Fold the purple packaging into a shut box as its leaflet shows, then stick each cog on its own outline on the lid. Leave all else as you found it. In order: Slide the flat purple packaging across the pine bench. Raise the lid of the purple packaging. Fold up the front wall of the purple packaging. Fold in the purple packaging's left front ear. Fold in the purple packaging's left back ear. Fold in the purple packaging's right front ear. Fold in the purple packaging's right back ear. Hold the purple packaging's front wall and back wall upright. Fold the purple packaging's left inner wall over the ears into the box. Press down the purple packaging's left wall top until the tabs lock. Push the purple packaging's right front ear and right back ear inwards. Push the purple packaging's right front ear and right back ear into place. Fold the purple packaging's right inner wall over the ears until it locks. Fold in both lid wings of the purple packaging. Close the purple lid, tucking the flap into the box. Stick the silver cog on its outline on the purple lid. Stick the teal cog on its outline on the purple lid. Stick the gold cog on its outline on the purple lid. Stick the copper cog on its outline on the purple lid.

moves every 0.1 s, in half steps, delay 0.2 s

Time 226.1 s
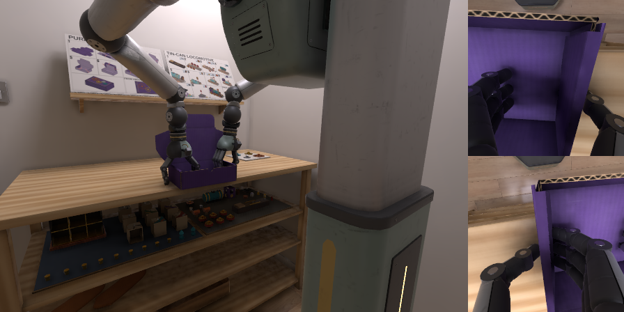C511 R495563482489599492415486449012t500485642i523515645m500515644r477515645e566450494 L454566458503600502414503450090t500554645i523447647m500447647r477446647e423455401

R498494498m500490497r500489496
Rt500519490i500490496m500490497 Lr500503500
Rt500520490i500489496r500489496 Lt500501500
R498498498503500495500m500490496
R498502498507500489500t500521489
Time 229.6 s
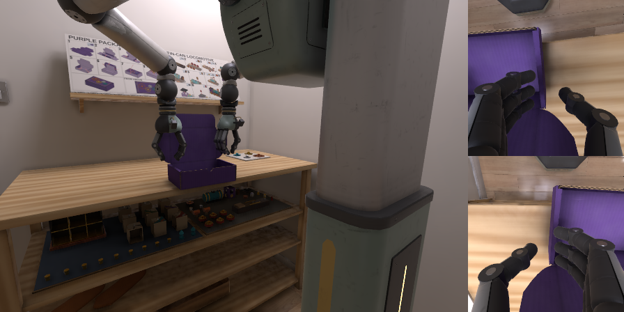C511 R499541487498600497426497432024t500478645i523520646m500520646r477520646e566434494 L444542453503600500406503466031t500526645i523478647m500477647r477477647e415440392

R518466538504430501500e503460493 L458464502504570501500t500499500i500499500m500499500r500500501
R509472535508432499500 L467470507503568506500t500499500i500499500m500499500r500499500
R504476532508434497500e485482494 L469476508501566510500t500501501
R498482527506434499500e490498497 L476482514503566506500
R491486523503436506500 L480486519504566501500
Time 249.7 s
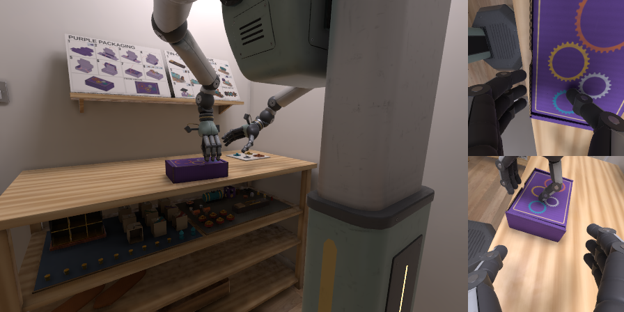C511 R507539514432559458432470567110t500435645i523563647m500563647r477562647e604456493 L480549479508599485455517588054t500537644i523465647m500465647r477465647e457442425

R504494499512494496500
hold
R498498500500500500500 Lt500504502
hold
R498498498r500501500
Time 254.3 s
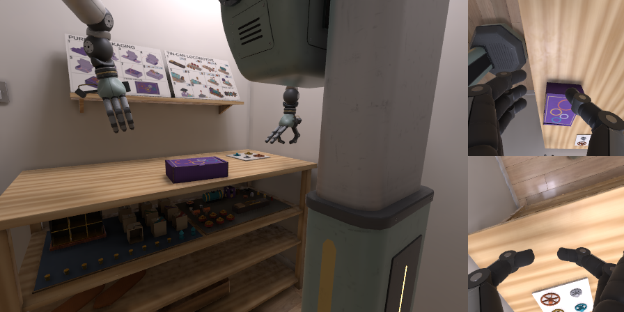C511 R571540530495600498407495463028t500476629i523603629m500522631r477603629e625439486 L414515435519598509455501589053t500536645i523465647m500465647r477465647e404420358

B521468548
B527460559
B530456564
B530457565
B527461560
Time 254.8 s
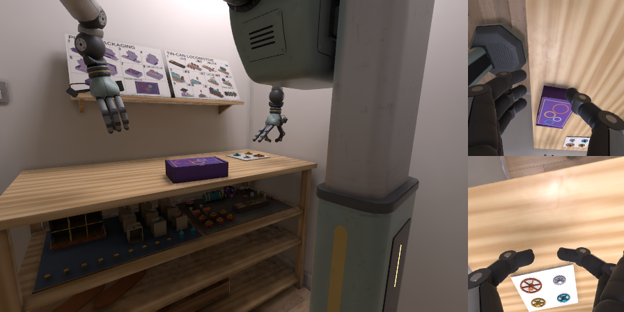C511 R553540546495600498413495450028t500476629i523603629m500522631r477603629e612439511 L410515431518598512443501582053t500536645i523465647m500465647r477465647e411420353

B523466552
B516475538
B509487522
L503498493
hold
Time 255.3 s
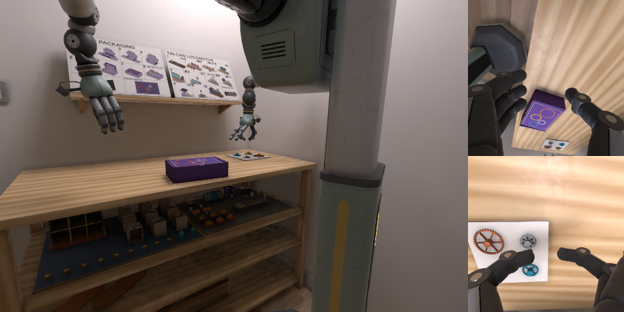C511 R521541568496600496426495433028t500476629i523603629m500522631r477603629e588438545 L406515425515598515427501568053t500536645i523465647m500465647r477465647e424420348

hold
hold
hold
hold
hold
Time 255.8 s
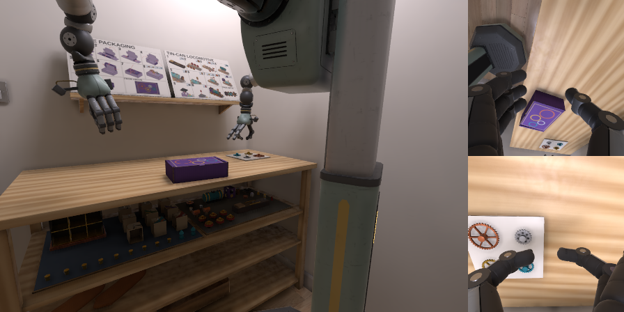C511 R520540567496600497426495433028t500476629i523603629m500522631r477603629e586439546 L406515423515598515426500567053t500536645i523465647m500465647r477465647e424420347

hold
hold
R506518515
R513542535
R516554544
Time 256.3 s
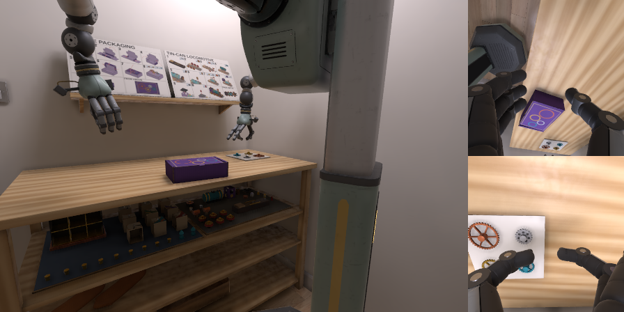C511 R520540568496600497426495433028t500476629i523603629m500522631r477603629e586439546 L406515424515598515426501567053t500536645i523465647m500465647r477465647e424420348

R517556548
R517554546
R516546538
R511524521
hold
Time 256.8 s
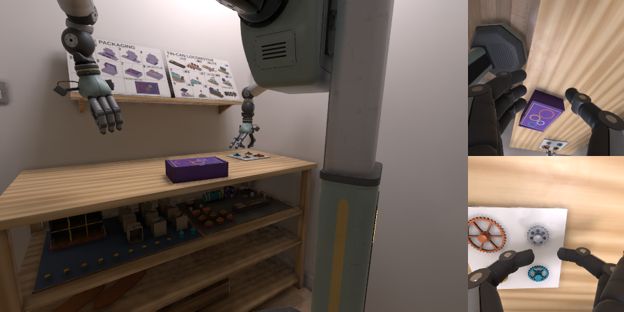C511 R523555580496600496426495433028t500476629i523603629m500522631r477603629e580444547 L406515424515598515426501567053t500536645i523465647m500465647r477465647e424420348

R500498498
hold
R499500496
R499516490
R498532486
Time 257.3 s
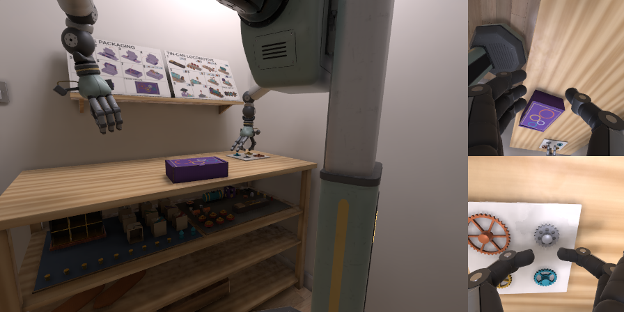C511 R525558583496600496426495433028t500476629i523603629m500522631r477603629e578446547 L406515424515598515426501567053t500536645i523465647m500465647r477465647e424420348

R499536490
R499530496
R502518498
R502508498
R502504498
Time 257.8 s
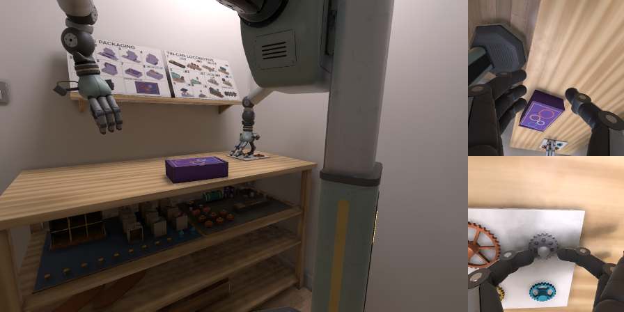C511 R524566581496600496426495433028t500476629i523603629m500522631r477603629e576450547 L406515424515598515426501567053t500536645i523465647m500465647r477465647e424420348

Rt500500501
hold
hold
Rt500503501m500496500
Rt500504501m500495500
Rt500504501m500495500
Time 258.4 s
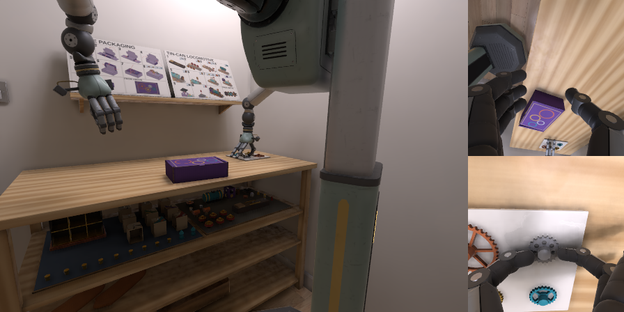C511 R524567581496600497426495433027t500477628i523603629m500522631r477603629e575451546 L406515424515598515426501567053t500536645i523465647m500465647r477465647e424420348

Rm500495500
Rt500503501m500495500
hold
Rt500503501
Rt500503501
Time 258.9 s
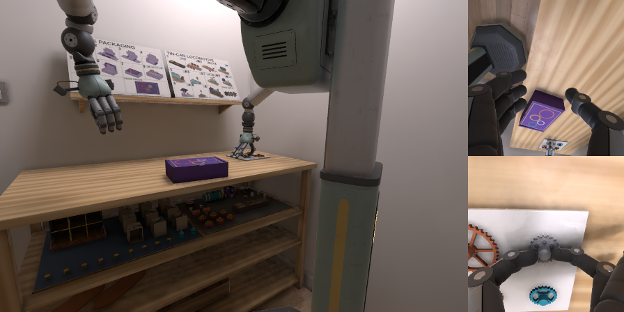C511 R524567581496600497426495433016t500481628i523603629m500514631r477603629e575450546 L406515424515598515426501567053t500536645i523465647m500465647r477465647e424420348

Rt500499500i500499501m500497498r500499501
Rt500501499i500496504m500494497r500496504
Rt500503498i500494505m500491495r500494505
Ri500494505m500493496r500494505
Rt500504499i500494505m500493497r500494505
Ri500494505m500493497r500494505
Ri500493505r500493505
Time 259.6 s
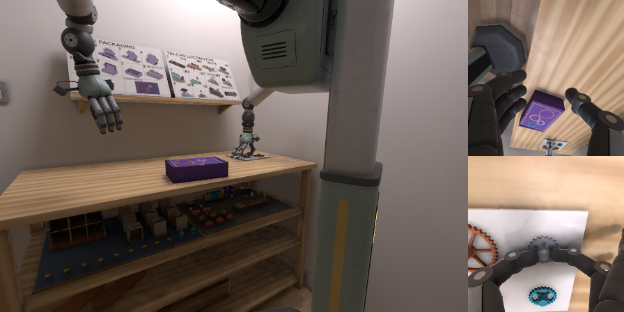C511 R524567581496600497426495433011t500482627i523597634m500511630r477598633e575451546 L406515424515598515426501567053t500536645i523465647m500465647r477465647e424420348

hold
hold
Rt500504499i500496502r500496502
R502498498i500495503r500496502
R502492498i500495503r500495503
R499478496t500505499i500495502r500495503
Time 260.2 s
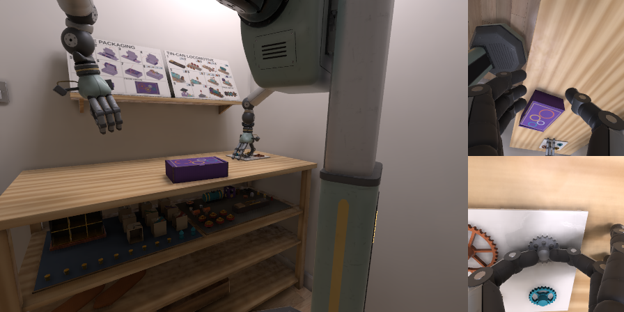C511 R524567581496600497426495433011t500482627i523587641m500511630r477587641e575451546 L406515424515598515426501567053t500536645i523465647m500465647r477465647e424420348

R497456492t500504499m500494497
R491442477t500502500m500496499r500499501
R478434461500502500500t500501500i500502499m500497499r500502498
R465432440i500505498r500505497
R453434422500504500500i500506497r500506496
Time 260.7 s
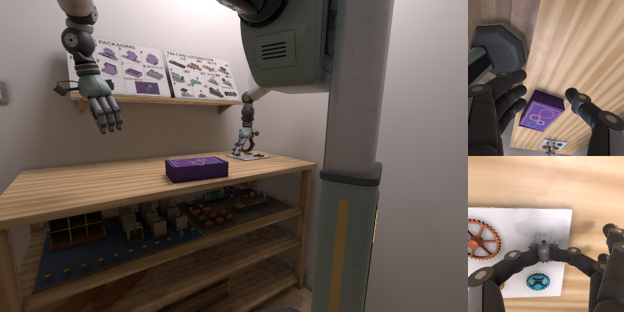C511 R522558578496600497426495433012t500482628i523581643m500512631r477583643e579447547 L406515424515598515426501567053t500536645i523465647m500465647r477465647e424420348

R447444411i500505497e482476501 Le499502504
R444460405500502498500
R442474403500502500500i500503498r500502498
R443484399498504500500
R441488397498504500500
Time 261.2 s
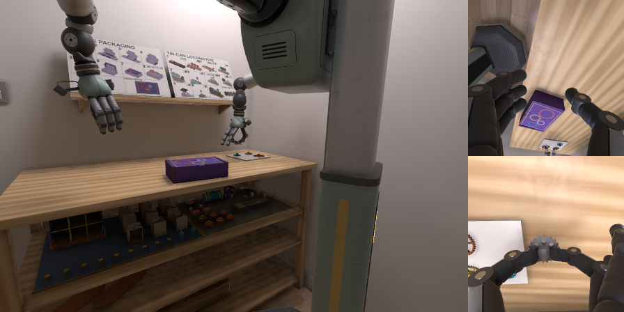C511 R508543556496600498424495435012t500482629i523588640m500512631r477589640e579440547 L406515424515598515426501567053t500536645i523465647m500465647r477465647e424420348

R436488394500504500500e423492495
R434490388
R434490390498504500500
R436492392498504500500
R439494396e405502473
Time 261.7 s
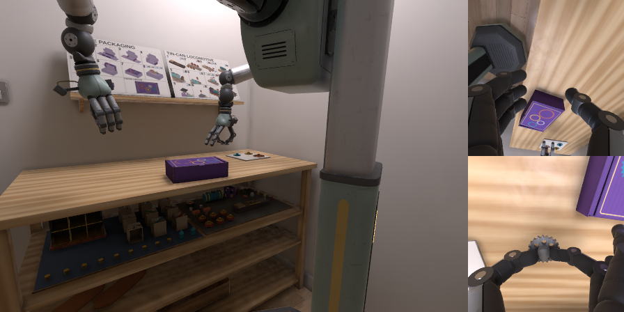C511 R491541527496600498422495437012t500482629i523590639m500512631r477590638e562439546 L406515424515598515426501567053t500536645i523465647m500465647r477465647e424420348

R441496399500502500500e404504467
R447496409500504500500e414508466
R454498418e424506464
R460500429498502502500e436504465
R471502450
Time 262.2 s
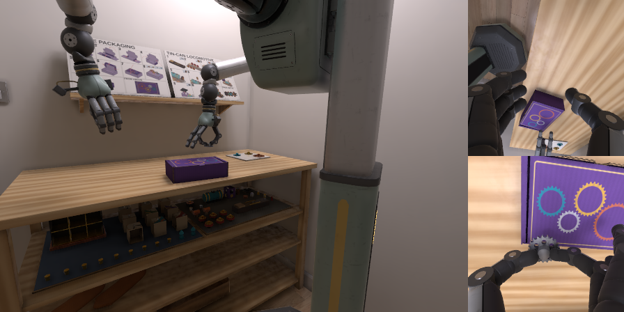C511 R474540500496600497420495440012t500482629i523590639m500512631r477590638e537441539 L405515424515598515426501567053t500536645i523465647m500465647r477465647e424420348

R489500479
R501500496
hold
hold
R502498502
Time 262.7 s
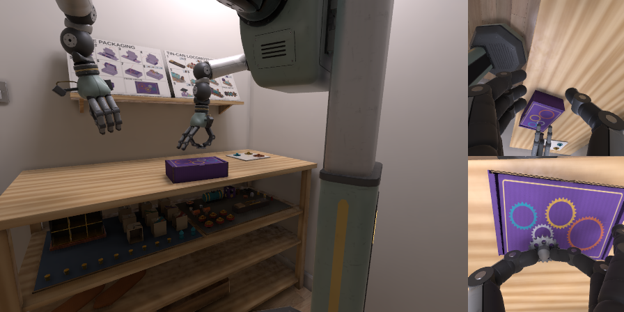C511 R469540491495600497420494440012t500482629i523590639m500512631r477590638e527442533 L406515424515598515426501567053t500536645i523465647m500465647r477465647e424420348

hold
R503500504
R503500506
hold
hold
hold
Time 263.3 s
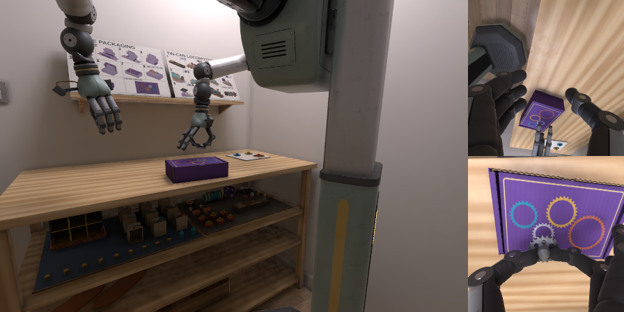C511 R468540491495600497420494440012t500482629i523590639m500512631r477590638e528442534 L406515424515598515426501567053t500536645i523465647m500465647r477465647e424420348

R502520500
R502542498
R504546497
R502538500
R502530500
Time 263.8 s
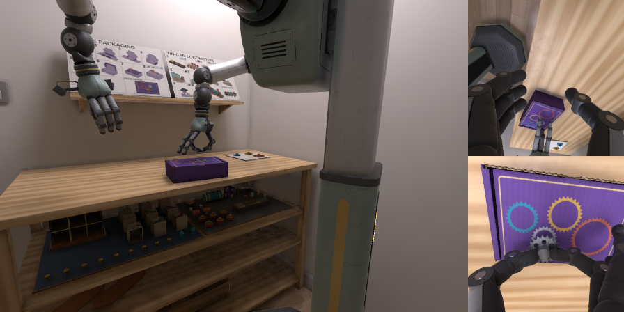C511 R468546491496600497420494440012t500482629i523590639m500512631r477590638e527445533 L406515424515598515426501567053t500536645i523465647m500465647r477465647e424420348

R502520498
R502512500
R502508500
R504510499
R504512499
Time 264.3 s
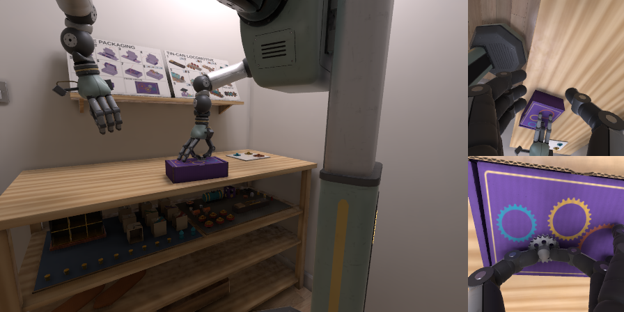C511 R468553491495600497420494440012t500482629i523590639m500512631r477590638e526449532 L406515424515598515426501567053t500536645i523465647m500465647r477465647e424420348

R504512499m500497499
Rt500503500i500498501m500495499r500498502
Rt500504499i500494503m500494498r500496503
Ri500493504m500493498r500494503
Rt500505499i500493504r500493504
Rr500493504
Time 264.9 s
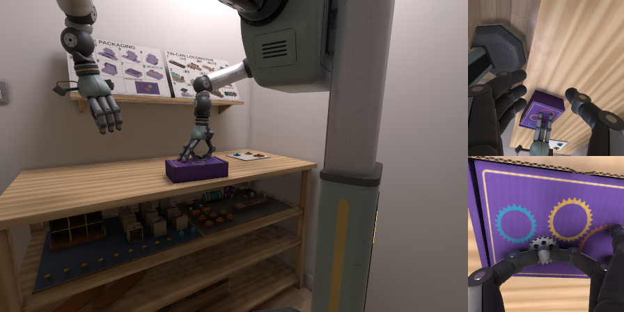C511 R468553491495600497420494440011t500482627i523587640m500511630r477589639e526450532 L406515424515598515426501567053t500536645i523465647m500465647r477465647e424420348

R504504499i500493504m500493497
R504496499r500493504
R504494499
R504492499t500504499m500494497r500493504
Ri500496502r500494503
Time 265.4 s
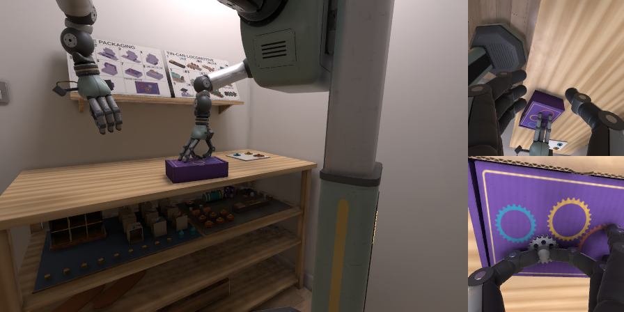C511 R468553491495600496420493440011t500483628i523583643m500511631r477585641e527450533 L405515424515598515426501567053t500536645i523465647m500465647r477465647e424420348

Rt500502499m500496498
Rt500502499i500502499m500497499r500500499
Ri500505497r500504498
Ri500507496r500506497
Ri500507496r500506497
